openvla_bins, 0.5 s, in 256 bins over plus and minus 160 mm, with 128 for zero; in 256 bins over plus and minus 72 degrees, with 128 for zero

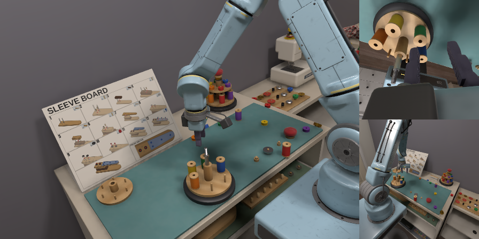R 59 67 863, 11 86 50, 30 -51 80, 39. Camera 645, -12 -85 -51

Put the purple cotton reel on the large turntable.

167 88 207 129 131 129 138
